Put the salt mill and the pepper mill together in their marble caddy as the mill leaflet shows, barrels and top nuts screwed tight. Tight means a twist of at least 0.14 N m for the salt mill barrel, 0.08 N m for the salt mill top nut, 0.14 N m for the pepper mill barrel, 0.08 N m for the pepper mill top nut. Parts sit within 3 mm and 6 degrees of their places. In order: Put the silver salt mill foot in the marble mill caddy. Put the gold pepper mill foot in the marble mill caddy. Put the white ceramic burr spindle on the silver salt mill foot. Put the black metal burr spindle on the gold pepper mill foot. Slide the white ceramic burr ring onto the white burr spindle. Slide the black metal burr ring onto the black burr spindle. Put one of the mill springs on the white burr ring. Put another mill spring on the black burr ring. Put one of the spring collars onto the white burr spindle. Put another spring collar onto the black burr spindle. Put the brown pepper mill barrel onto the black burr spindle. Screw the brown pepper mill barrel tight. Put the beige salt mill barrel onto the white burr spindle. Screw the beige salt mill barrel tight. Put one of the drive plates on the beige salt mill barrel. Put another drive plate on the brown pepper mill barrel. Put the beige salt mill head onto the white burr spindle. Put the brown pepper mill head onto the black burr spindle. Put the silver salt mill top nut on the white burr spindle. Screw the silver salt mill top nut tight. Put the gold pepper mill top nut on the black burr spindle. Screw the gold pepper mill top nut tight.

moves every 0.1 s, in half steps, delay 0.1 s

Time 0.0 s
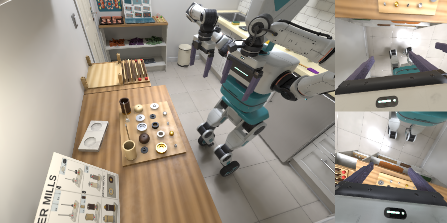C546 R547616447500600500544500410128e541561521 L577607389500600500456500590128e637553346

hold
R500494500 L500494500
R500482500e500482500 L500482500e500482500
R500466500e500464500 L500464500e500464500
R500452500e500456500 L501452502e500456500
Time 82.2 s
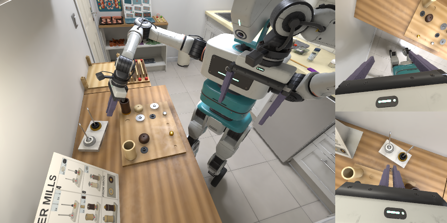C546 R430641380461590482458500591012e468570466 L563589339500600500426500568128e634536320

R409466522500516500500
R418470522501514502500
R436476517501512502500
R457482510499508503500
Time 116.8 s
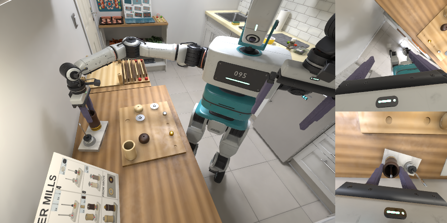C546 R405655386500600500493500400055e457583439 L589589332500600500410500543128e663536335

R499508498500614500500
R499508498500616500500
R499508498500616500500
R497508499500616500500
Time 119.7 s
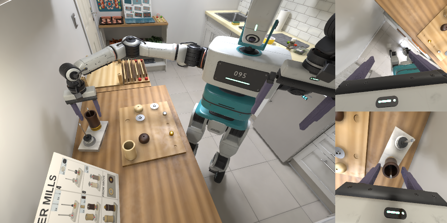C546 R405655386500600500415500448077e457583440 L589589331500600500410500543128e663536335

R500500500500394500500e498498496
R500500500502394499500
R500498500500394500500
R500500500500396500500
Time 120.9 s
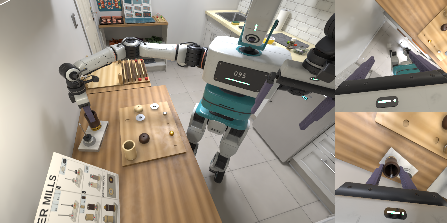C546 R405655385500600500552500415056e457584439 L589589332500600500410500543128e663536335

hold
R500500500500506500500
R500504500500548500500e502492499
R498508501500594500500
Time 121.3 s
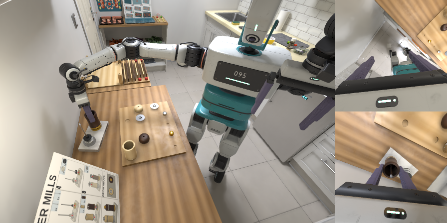C546 R405655386500600500539500408056e457584439 L589589332500600500410500543128e663536335

R497508499501614502500
R497508499501618502500
R498508501500620500500
R498508501498620501500
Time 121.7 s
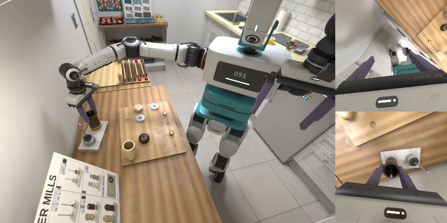C546 R405655385501600500455500411056e457583439 L589589332500600500410500543128e663536335

R498508501501620502500
R497508499501618502500e499496498
R497508499500618500500e500496500
R498508501500620500500e501498502
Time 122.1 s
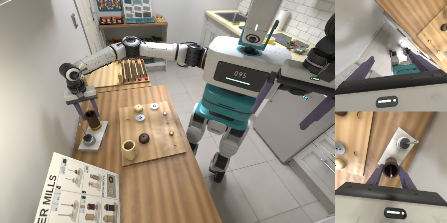C546 R405655385500600500405500468056e457583439 L589589332500600500410500543128e663536335

R498508501501620502500e501498502
R497508499501610502500
R498504501500570500500
R500500500500526500522
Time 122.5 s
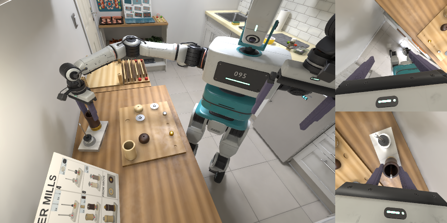C546 R405656386500600500412500547056e457582439 L589589332500600500410500543128e663536335

hold
hold
R500498500
hold
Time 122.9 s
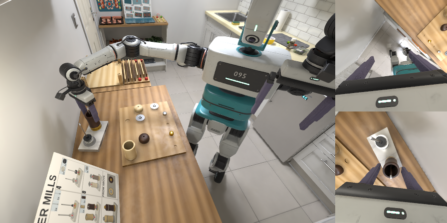C546 R405655385500600500414500552078e457582439 L589589332500600500410500543128e663536335

hold
hold
R500502500500458500500
R500502500500416500500
R500502500500400500500
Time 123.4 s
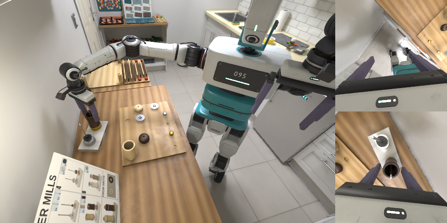C546 R405655385500600500405500532078e457583439 L589589332500600500410500543128e663536335

R500500500500400500500
R500500500500400500500
R500500500500398500500e499498498
R500500500500398500500
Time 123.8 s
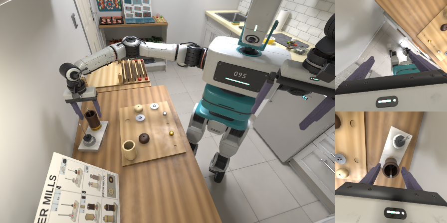C546 R405655385500600500406500467078e457583440 L589589332500600500410500543128e663536335

R500500500500400500500
R500502500502400499500
R500500500500400500500
R500500500500400500500
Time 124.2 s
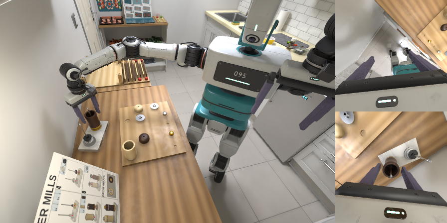C546 R405656385500600500463500407078e457584440 L589589332500600500410500543128e663536335

R500500500500398500500e499498498
R500500500500398500500
R500500500500406500467
R500500500502442499500
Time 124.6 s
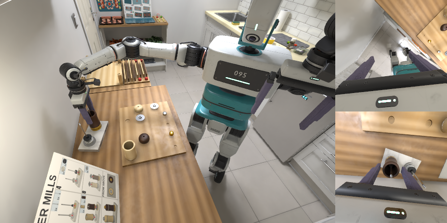C546 R405656385500600500537500407078e457584440 L589589332500600500410500543128e663536335

R500500500
R502500499500498500500
R500500500
hold
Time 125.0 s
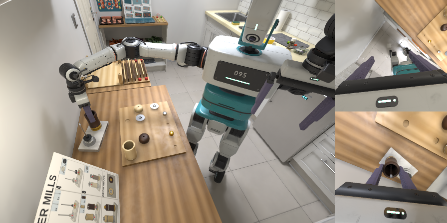C546 R405656385500600500552500415056e457584439 L589589331500600500410500543128e663536335

R500500500500508500500
R500504500500550500500
R497508499500594500500
R497508499501614502500e502496499
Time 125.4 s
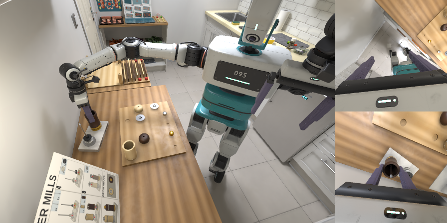C546 R405656386501600500529500404056e457584439 L589589332500600500410500543128e663536335

R497508499501618502500e503492501
R497508499498618501500
R497508499499618503500
R497508499501620502500
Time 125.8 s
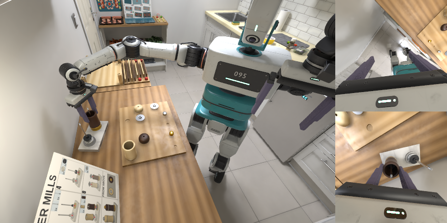C546 R405656386501600500445500416056e457583439 L589589332500600500410500543128e663536335

R497508499500620500500
R497508499498618501500
R497508499499618503500
R497508499501620502500e501496502
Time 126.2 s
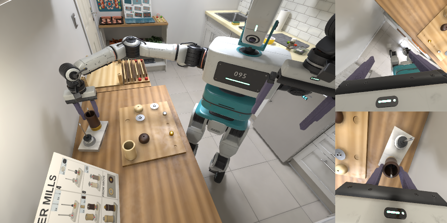C546 R405656386500600500401500490056e457583439 L589589332500600500410500543128e663536335

R497508499500612500500e502490499
R497504499500570500500e503494501
R499502498501526502522
R499500498
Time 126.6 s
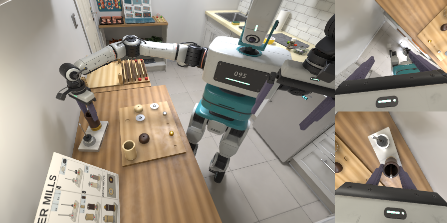C546 R405656386501600500414500550056e457582439 L590589332500600500410500543128e663536335

hold
hold
R500500500
hold
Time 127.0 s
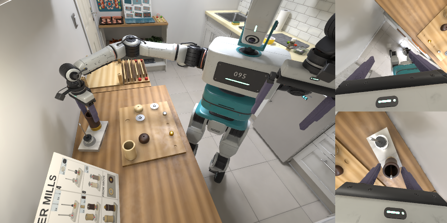C546 R405656385500600500415500552078e457582439 L589589332500600500410500543128e663536335

hold
hold
R500500500499450498500
R500500500499400498500
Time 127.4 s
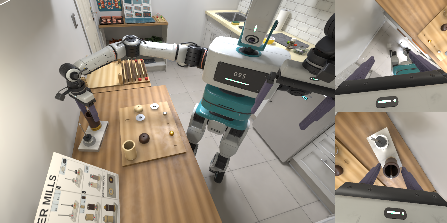C546 R405655385500600500408500539078e457582439 L589589332500600500410500543128e663536335

R500502500500384500500
R500502500500382500500
R500500500500382500500
R501500502500382500500
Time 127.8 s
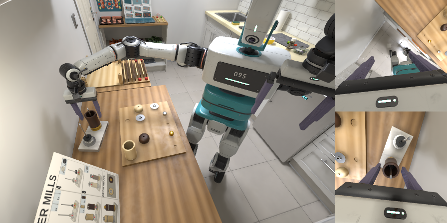C546 R405656385500600500411500453078e457583439 L589589332500600500410500543128e663536335

R500500500500382500500e500496500
R500500500500384500500
R500500500500384500500
R500500500500382500500
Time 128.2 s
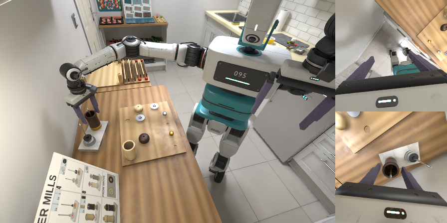C546 R405656385500600500480500402078e457583440 L589589332500600500410500543128e663536335

R500500500500382500500
R500500500502390499467
R500500500502432499500
R500500500500476500500
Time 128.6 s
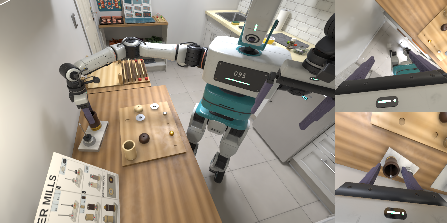C546 R405656385500600500551500414067e457584439 L589589332500600500410500543128e663536335

hold
hold
hold
R500500500500508500500
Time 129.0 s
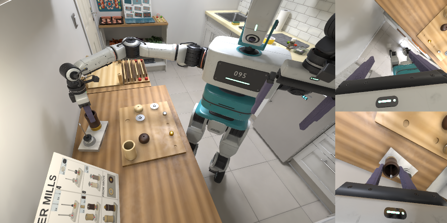C546 R405656386500600500552500415055e457584440 L589589332500600500410500543128e663536335

R500504500500550500500e501492497
R497508499500594500500
R497508499501614502500
R497508499501618502500
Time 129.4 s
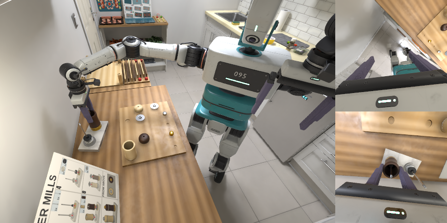C546 R405656386501600500508500400055e457583439 L590589332500600500410500543128e663536335

R498508501498620501500
R498508501498620501500
R497508499500618500500
R497508499501618502500
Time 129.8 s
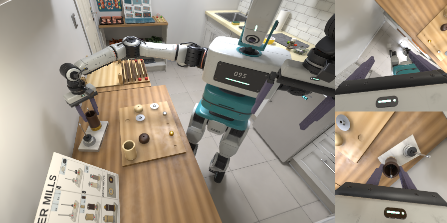C546 R405656386500600500428500431055e457584439 L589589332500600500410500543128e663536335

R497508499501620502500e501496502
R498508501500620500500e500494500
R497508499500620500500e502494499
R497508499501610502500
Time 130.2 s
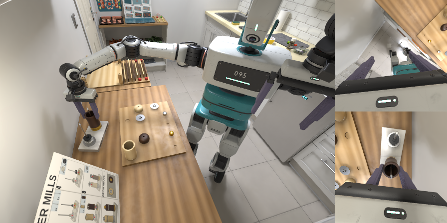C546 R405656386500600500403500524055e457582439 L589589332500600500410500543128e663536335

R500504500501570502500
R500502500500526500522
R500500500
hold
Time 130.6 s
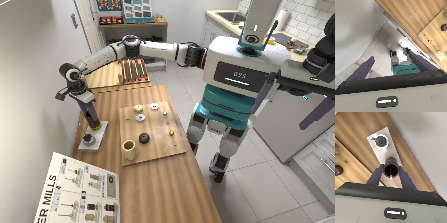C546 R405656385500600500415500552055e457582439 L589589332500600500410500543128e663536335

hold
hold
hold
hold
hold
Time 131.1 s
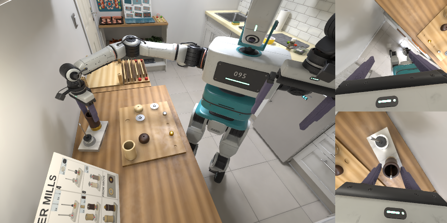C546 R405656385500600500415500552077e457582439 L589589332500600500410500543128e663536335

hold
hold
R500500500500458500500
R500500500500414500500
R498500501500398500500
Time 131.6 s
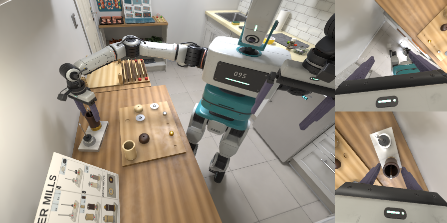C546 R405656385500600500403500523077e457583439 L589589332500600500410500543128e663536335

R498500501500398500500
R500502500500398500500
R502502499500398500500
R500500500500398500500e500496500
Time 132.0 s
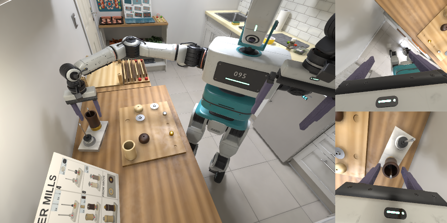C546 R405656385500600500414500448077e457584440 L589589332500600500410500543128e663536335

R500500500500398500500
R499498498500398500500
R500500500500400500500
R500500500500400500500
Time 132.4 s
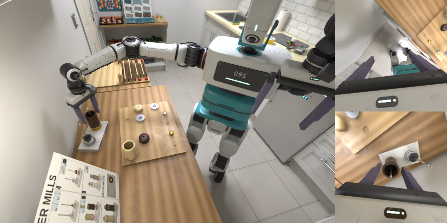C546 R405656385500600500474500403077e457583440 L589589331500600500410500543128e663536335

R501500502502398499500
R500500500502398499500
R499500498500404500467
R500500500500440500500
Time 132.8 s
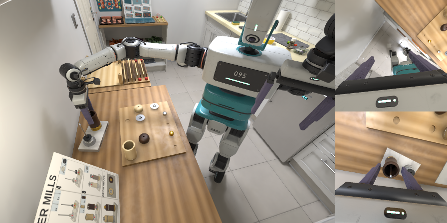C546 R405656385500600500540500408077e457584439 L589589331500600500410500543128e663536335

hold
R500500500500498500500
hold
hold
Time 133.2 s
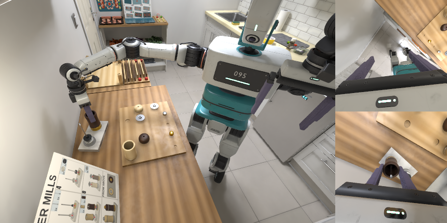C546 R405656386500600500555500416055e457584440 L589589332500600500410500543128e663536335

R500502500500508500500e501490497
R498506501500546500500e500492496
R497512499500590500500
R496514500500610500500
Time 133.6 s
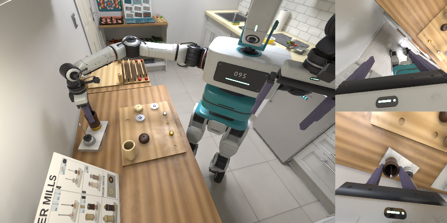C546 R405656386500600500534500406055e457583439 L589589332500600500410500543128e663536335

R496516500500612500500
R496518500500614500500
R496520502501614502500
R496522500501614502500
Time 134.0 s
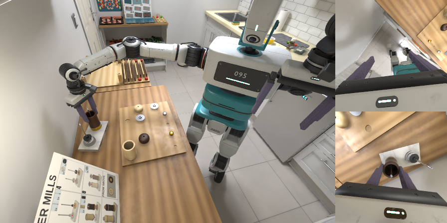C546 R405656386501600500452501412055e457584438 L590589332500600500410500543128e663536335

R494524501501614502500
R494526501501614502500e500500500
R494528501501614502500e502496504
R494528501501614502500
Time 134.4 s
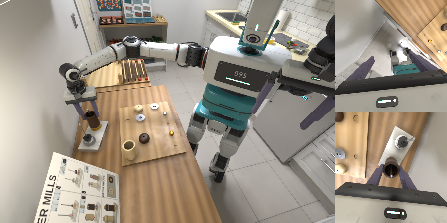C546 R405656386501600500403501477055e457583438 L590589332500600500410500543128e663536335

R494528501501616502500
R494528501500616500500
R492528502500608500500
R494528501500568500500
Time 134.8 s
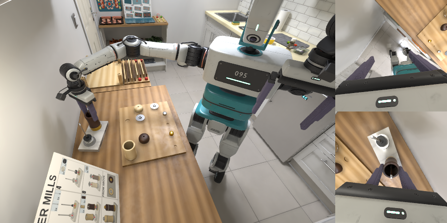C546 R405656386500600500418500557055e457583438 L590589332500600500410500543128e663536335

R494528501501526502500
R494528501500508500500
hold
hold
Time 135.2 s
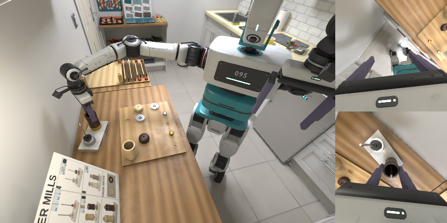C546 R405656386500600500430500572055e457583438 L590589332500600500410500543128e663536335

R496514500
R500502500500502500522
R500500500500502500500
hold
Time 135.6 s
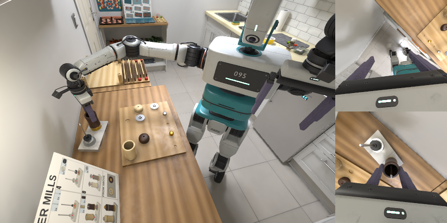C546 R405656385500600500431500572055e457583439 L589589331500600500410500543128e663536335

hold
hold
hold
R501500502
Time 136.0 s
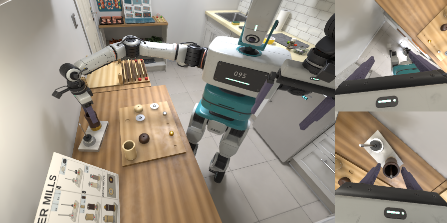C546 R405656385500600500431500573077e457583439 L589589332500600500410500543128e663536335

R512496509500504500500
R524490519500508500500
R544482526500514500500
R564476526500520500500
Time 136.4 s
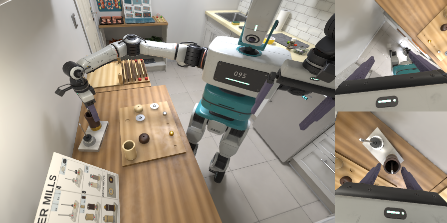C546 R411654389500600500436500577077e458583448 L589589332500600500410500543128e663536335

R578470505500526500500
R584468479502528499500
R576472459501526497500
R563478448501524497500e498478476
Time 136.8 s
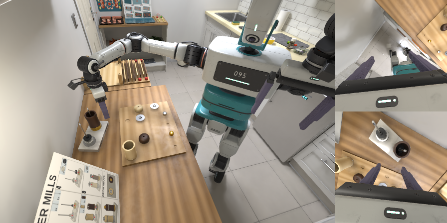C546 R425648387499600500450499587077e459584455 L589589332500600500410500543128e663536335

R545484453501518497500
R527488467499510498500
R515496485
hold
